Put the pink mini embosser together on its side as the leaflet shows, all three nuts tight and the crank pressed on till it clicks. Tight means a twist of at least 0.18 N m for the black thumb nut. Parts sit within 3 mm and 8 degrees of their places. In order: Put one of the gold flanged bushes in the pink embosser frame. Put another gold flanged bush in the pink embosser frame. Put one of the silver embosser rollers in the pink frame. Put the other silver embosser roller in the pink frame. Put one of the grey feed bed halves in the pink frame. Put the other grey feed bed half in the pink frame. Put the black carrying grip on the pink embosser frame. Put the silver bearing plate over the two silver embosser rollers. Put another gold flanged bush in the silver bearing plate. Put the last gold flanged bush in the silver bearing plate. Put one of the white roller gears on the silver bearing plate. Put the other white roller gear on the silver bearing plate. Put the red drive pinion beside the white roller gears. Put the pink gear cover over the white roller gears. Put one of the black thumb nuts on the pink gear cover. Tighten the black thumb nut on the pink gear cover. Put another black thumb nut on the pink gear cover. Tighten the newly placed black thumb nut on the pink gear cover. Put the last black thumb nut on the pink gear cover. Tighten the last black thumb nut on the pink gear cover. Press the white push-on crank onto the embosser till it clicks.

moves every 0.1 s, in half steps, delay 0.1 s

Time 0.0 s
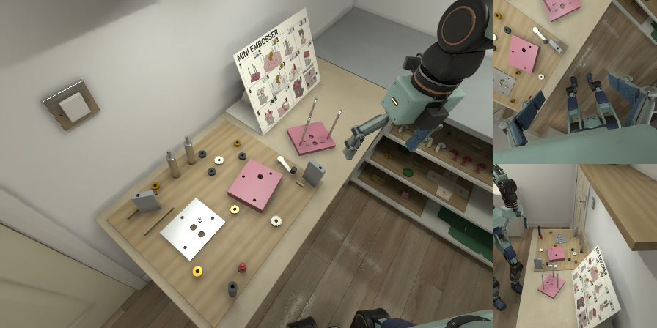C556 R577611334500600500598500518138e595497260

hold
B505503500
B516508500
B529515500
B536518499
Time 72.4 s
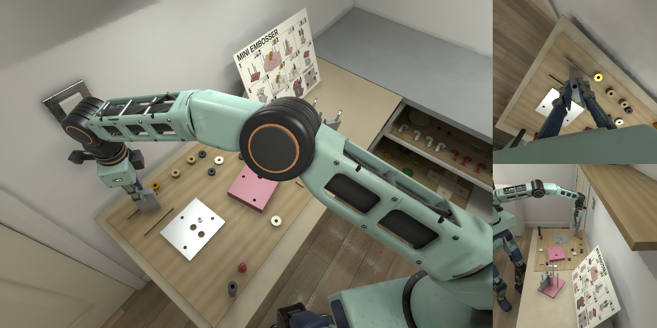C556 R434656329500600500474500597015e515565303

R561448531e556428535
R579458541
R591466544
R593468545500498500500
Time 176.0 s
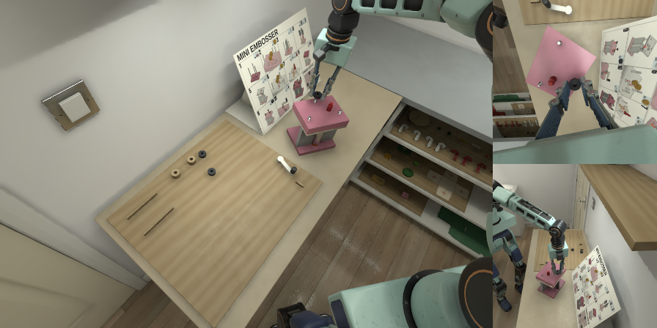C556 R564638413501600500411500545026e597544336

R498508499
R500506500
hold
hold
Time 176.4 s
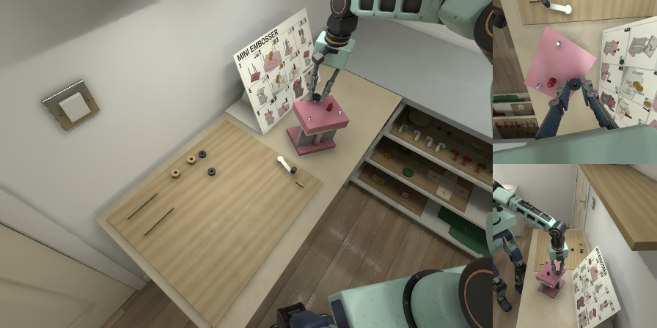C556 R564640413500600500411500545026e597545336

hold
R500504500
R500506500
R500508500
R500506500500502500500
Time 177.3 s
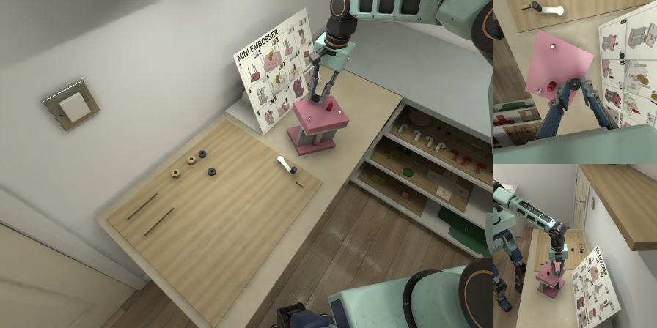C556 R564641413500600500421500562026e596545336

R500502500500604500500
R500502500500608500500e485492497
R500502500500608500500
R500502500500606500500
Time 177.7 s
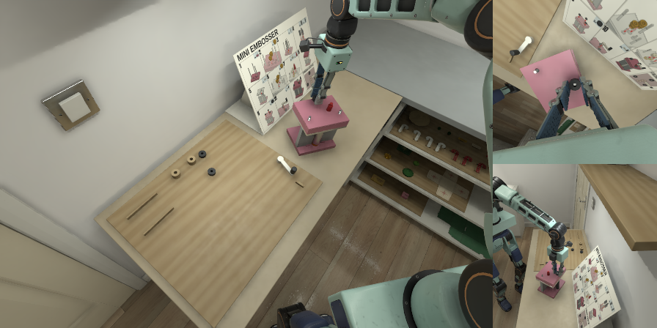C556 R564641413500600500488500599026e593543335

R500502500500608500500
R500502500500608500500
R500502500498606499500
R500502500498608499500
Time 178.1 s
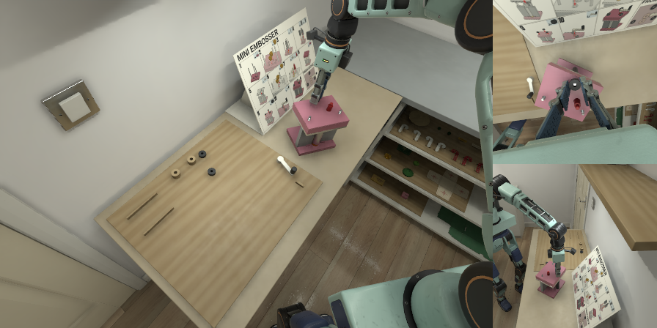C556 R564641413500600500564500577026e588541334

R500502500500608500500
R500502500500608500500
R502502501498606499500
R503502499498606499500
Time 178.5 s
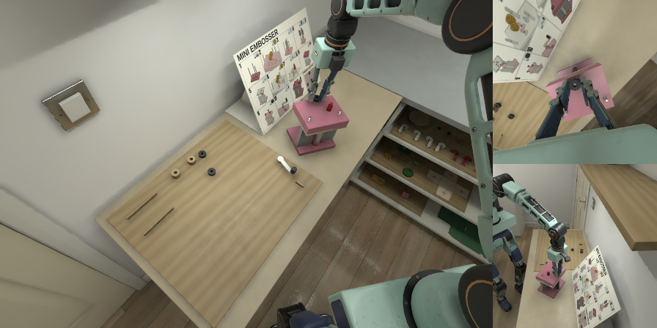C556 R564641413500600500600500507026e582540333

R503502499501608498500
R501502498501608498500
R503502499498608499500
R503502499498606499500
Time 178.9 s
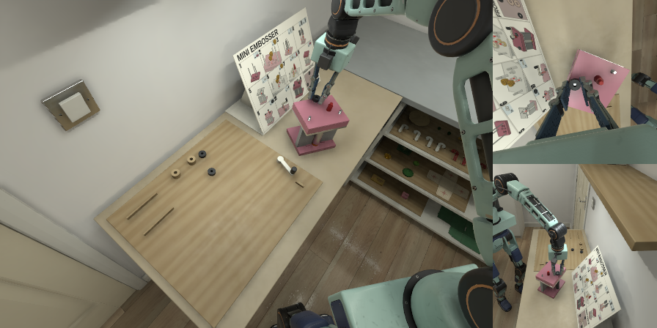C556 R564641413500600500573501432026e577539332

R503502499499608497500e481502497
R503502499499606497500
R503502499499606497500
R503502499499608497500
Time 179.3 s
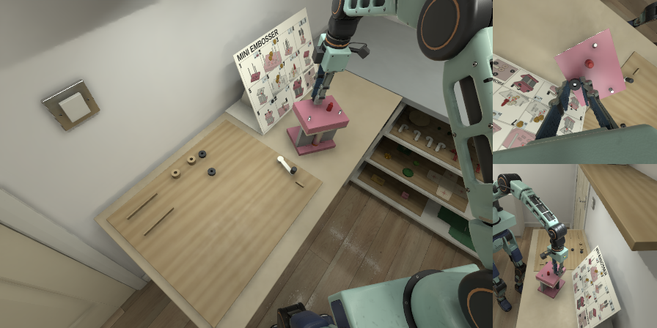C556 R564641413499600501501501400026e572540332

R503502499499608497500
R503502499498600499510
R503502499498562499507
R499500502501522498500
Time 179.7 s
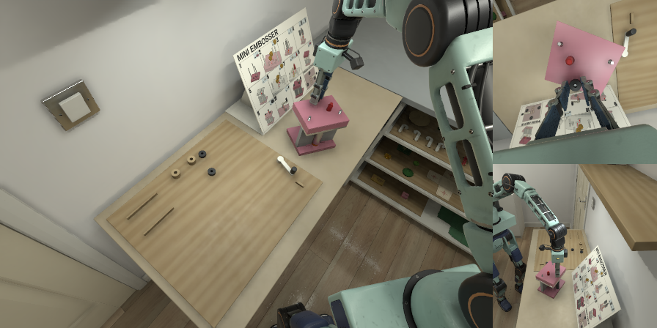C556 R564642413499600500432500426033e567541331

hold
hold
R500500500
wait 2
R500500500499454502500
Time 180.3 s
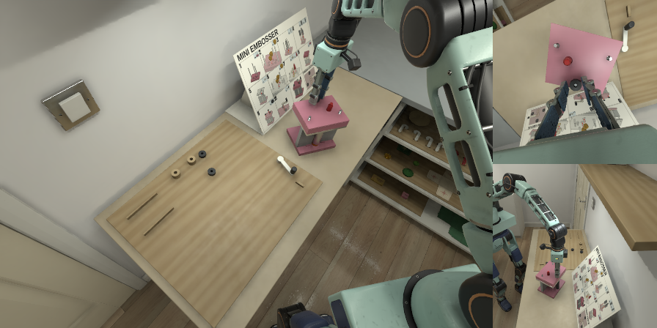C556 R564642413500600501430501429033e566541331

R500500500497406501500
R502500501500390500500
R498500499500390500500
R498498499500390500500
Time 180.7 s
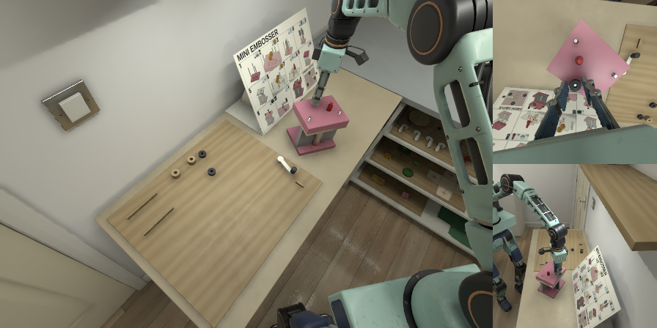C556 R564642413500600500477500403033e570540332

R500500500499392502500
R500502500499390502500
R500500500500390500500
R500500500500390500500
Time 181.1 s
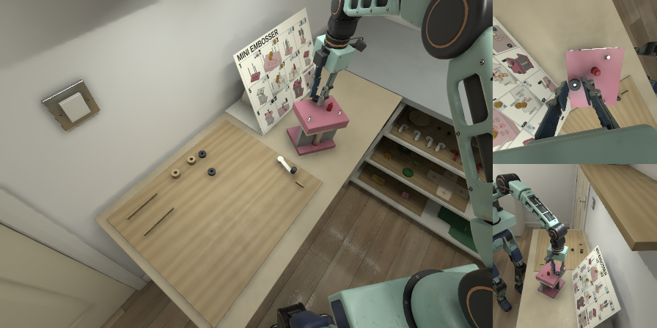C556 R564642413500600500557500418033e575539332

R500500500499390502500
R502500501499390502500
R500500500500390500500
R498500499500390500500
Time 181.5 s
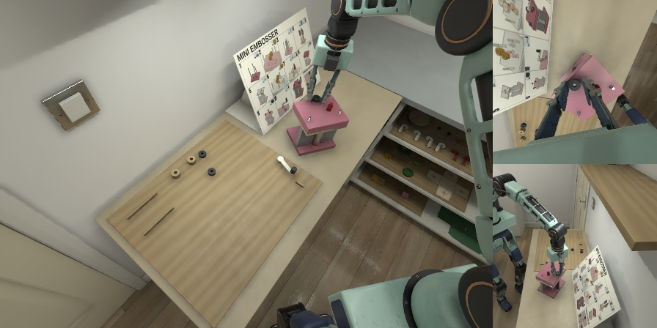C556 R564641413500600500599500487033e580540333

R498500499500390500500
R502500501500390500500
R500500500500388500500
R500500500500388500500
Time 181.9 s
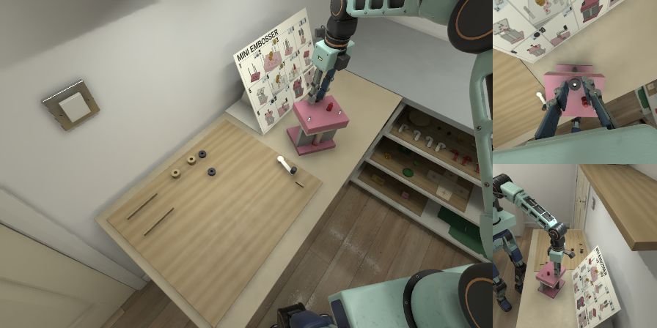C556 R564641413500600500576500565033e585540334

R500500500500390500500e530510506
R500500500500392500500
R500500500499392502500
R498500499499390502500
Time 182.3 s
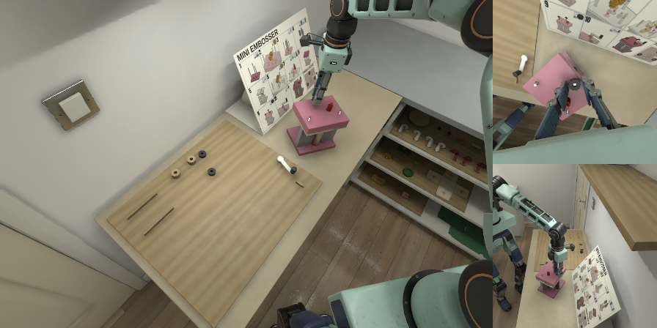C556 R564641413500600501503499600033e591542335

R500500500500388500500
R500500500500388500500
R500502500500398500500
R499500502500438500500
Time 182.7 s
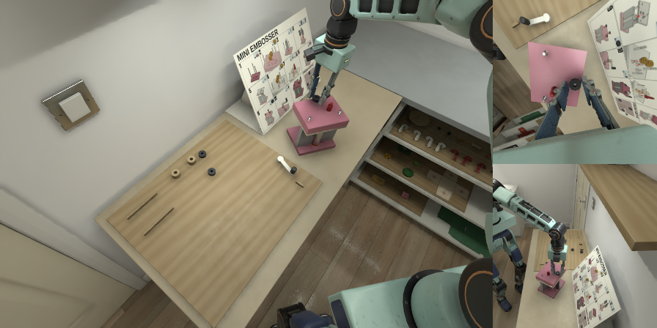C556 R564641413500600500427500568033e596545336

R500500500500478500500
R500500500
R502500501500500500467
hold
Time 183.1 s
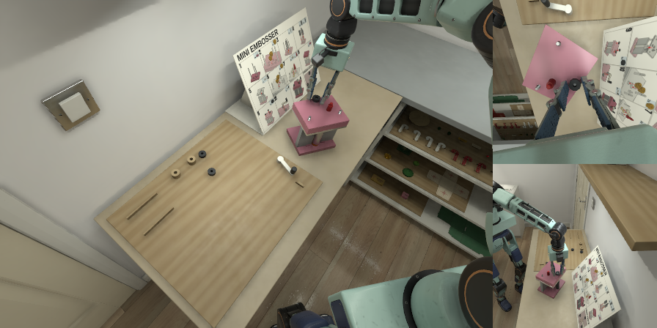C556 R564642413500600500411500545033e597546336

hold
hold
hold
hold
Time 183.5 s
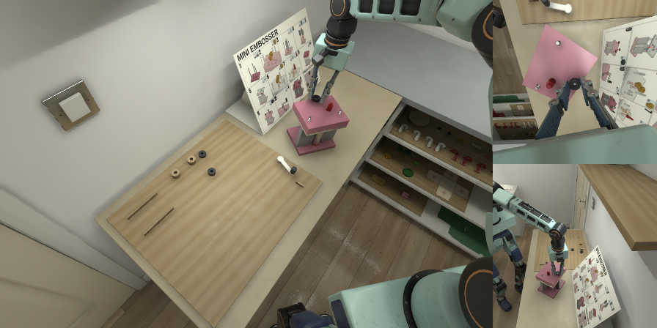C556 R564641413500600500411500545026e597546336

hold
hold
R500500500500546500500
R500500500500594500500
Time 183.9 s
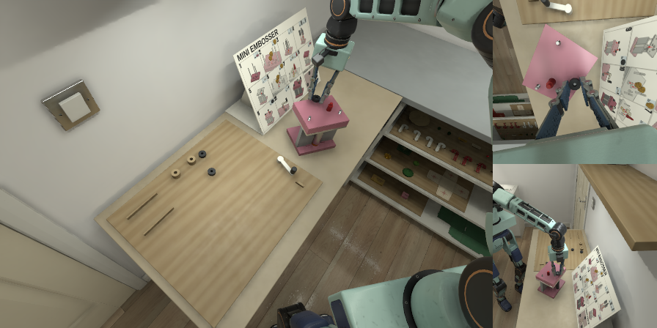C556 R564641413500600500413500549025e597546336

R498500499500610500500
R498500499501610498500
R498500499501610498500
R500500500500610500500e483492496
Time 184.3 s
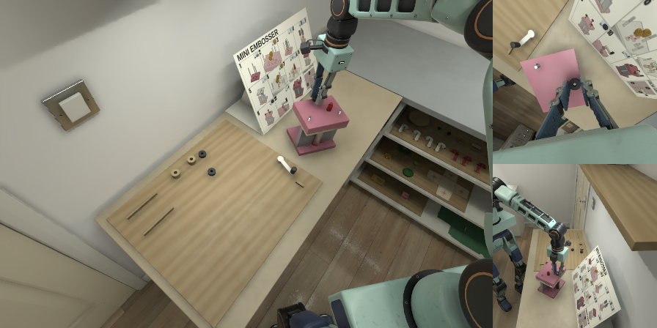C556 R564641413500600500477500597025e593543335

R500500500500610500500
R500500500501610498500
R500500500501610498500
R500500500500610500500
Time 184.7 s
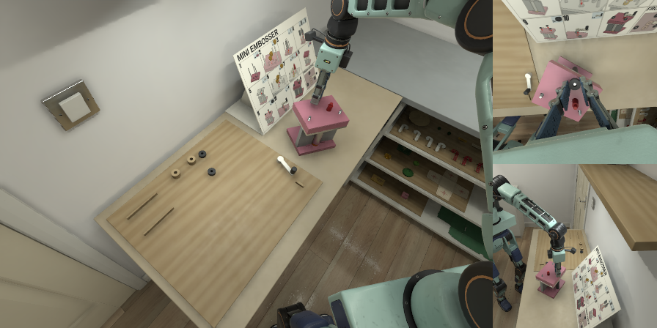C556 R564641413500600500557500582025e588541334

R500500500501610498500
R500500500499610497500
R502500501498612499500
R502500501501608498500
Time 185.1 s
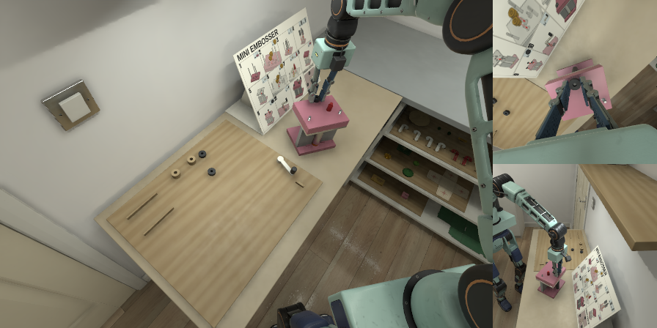C556 R564641413500600500599500513025e583540334

R502500501501610498500
R502500501501610498500
R502500501499610497500
R502500501499610497500e479502498
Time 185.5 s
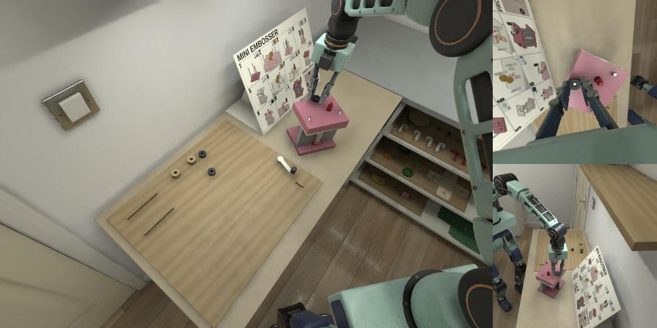C556 R564641413499600500577501436025e577539332

R503500499499612497500
R503500499499610497500
R503500499499610497500
R503500499498610499500
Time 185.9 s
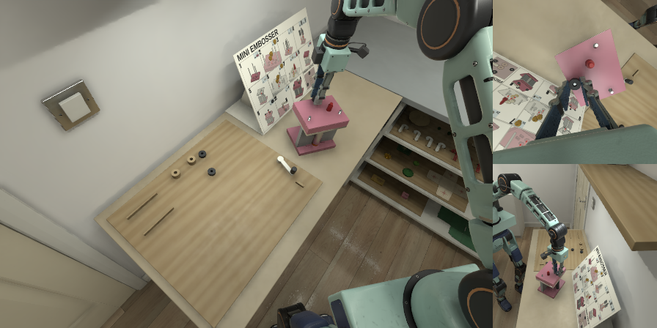C556 R564641413500600501503501400025e572539332

R503500499498610499500
R503500499498602499510
R504500498498564499507
R503500499498522499500
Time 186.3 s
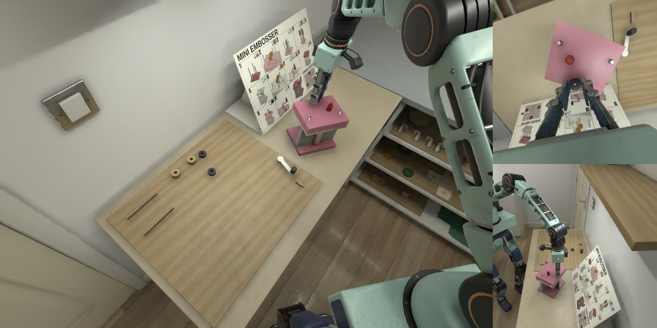C556 R564641413500600500433500426031e567541331

hold
hold
R498500499
hold
hold
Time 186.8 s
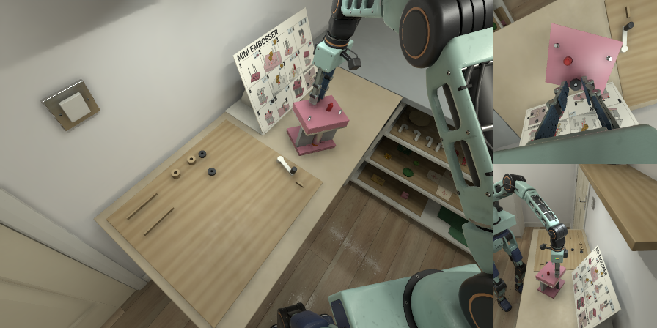C556 R564641413500600500430500429033e566541331

hold
R500500500500454500500
R500500500500408500500
R500500500500390500500
R500500500499388502500
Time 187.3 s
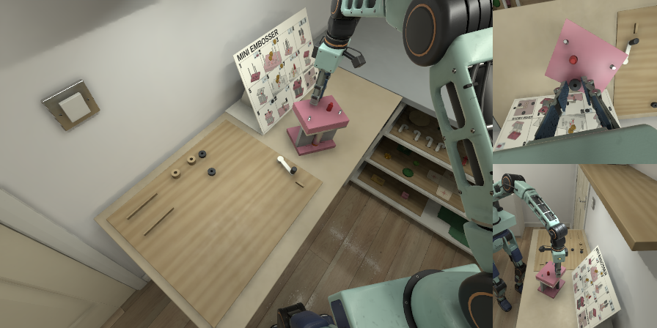C556 R564642413501600500457500410033e568541331

R500500500499390502500
R500500500499392502500
R500500500500390500500
R500500500500390500500
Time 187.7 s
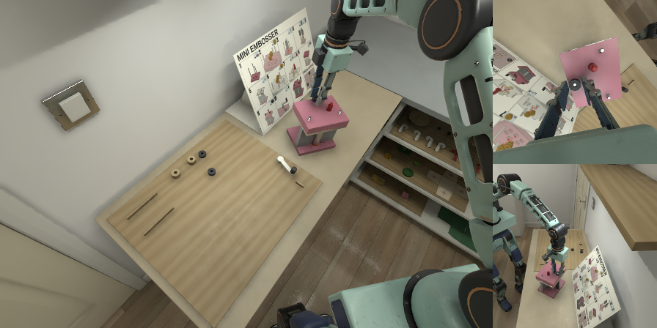C556 R564642413500600500539500408033e573540332

R500500500499390502500
R500500500499390502500
R500500500500390500500
R500500500500390500500
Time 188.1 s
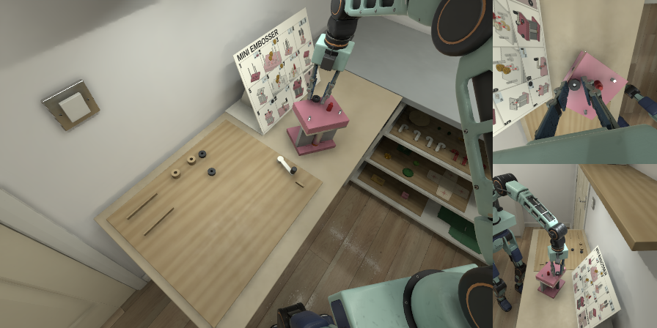C556 R564641413500600500594500467033e579539333

R500500500499388502500
R500500500499390502500
R500500500500390500500
R500500500500390500500e530508506
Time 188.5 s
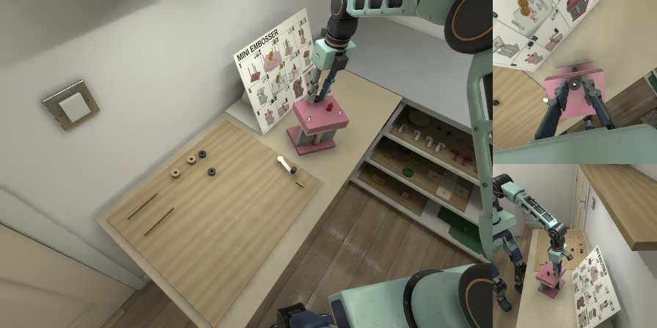C556 R564641413500600500588500548033e584540334

R500500500500390500500
R502500501500390500500
R498500499500390500500
R498500499500390500500
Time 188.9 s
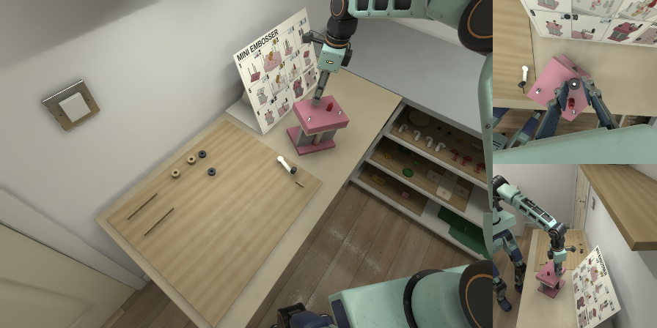C556 R564641413500600500523500597033e590542335

R500500500499388502500
R500500500499388502500
R500500500500390500500
R500500500500398500500
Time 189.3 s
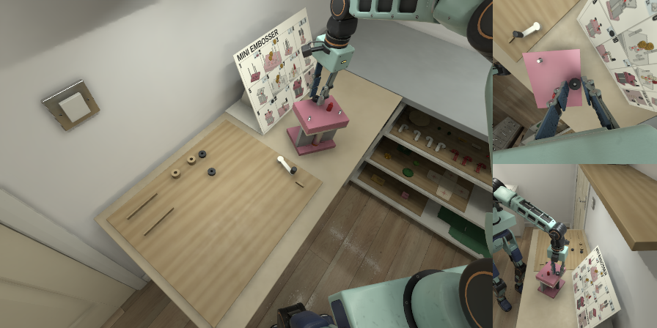C556 R564641413500600500443500582033e595544336

R499500502500436500500
R502500501502478501500
hold
R500500500500500500467
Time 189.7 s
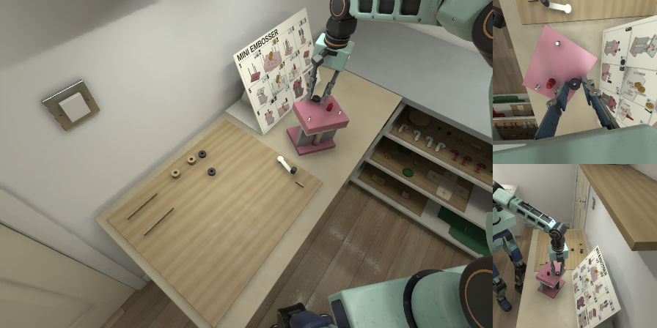C556 R564641413500600500411500545033e597545336

hold
hold
hold
hold
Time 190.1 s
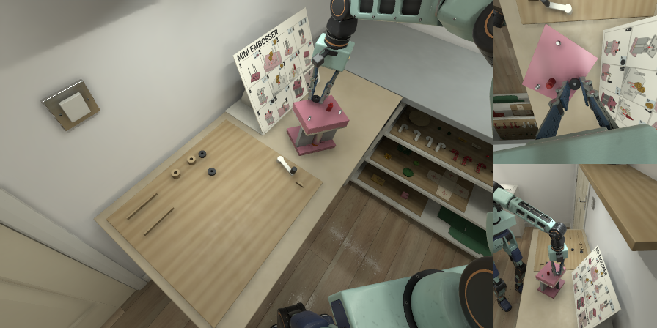C556 R564641413500600500411500545025e597545336

hold
hold
hold
R500500500500546500500
R500500500500594500500
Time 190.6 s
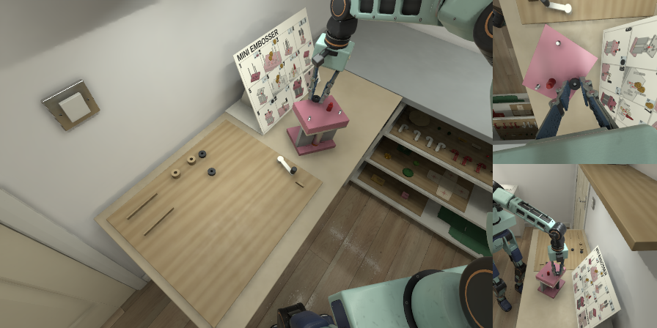C556 R564641413500600500411500545025e597545336

R500500500500610500500
R500500500498610499500e482496498
R500500500498610499500
R500500500500610500500
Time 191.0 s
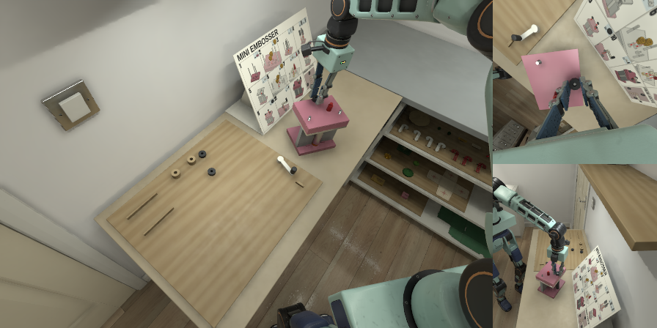C556 R564641413500600500467500594025e593543336

R500500500500612500500
R500500500498610499500
R500500500498610499500
R500500500500610500500
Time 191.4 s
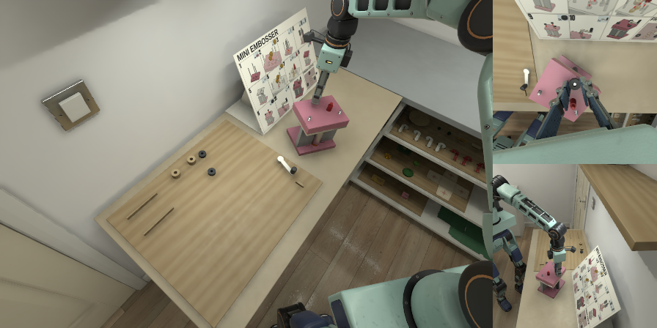C556 R564641413500600500548500588025e588541335

R500500500501610498500
R500500500500610500500
R502500501500610500500
R502500501499612497500
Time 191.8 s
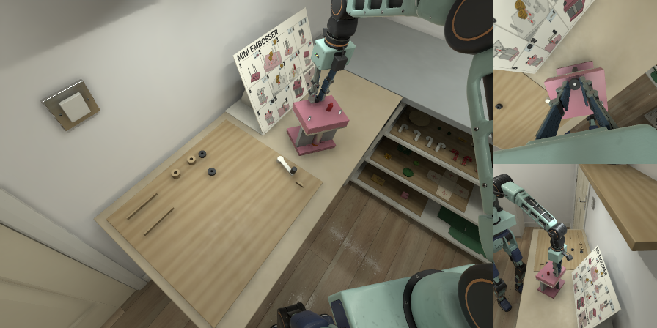C556 R564641413500600500597500524024e583540334

R502500501501610498500
R502500501501610498500
R502500501501610498500
R503500499501610498500
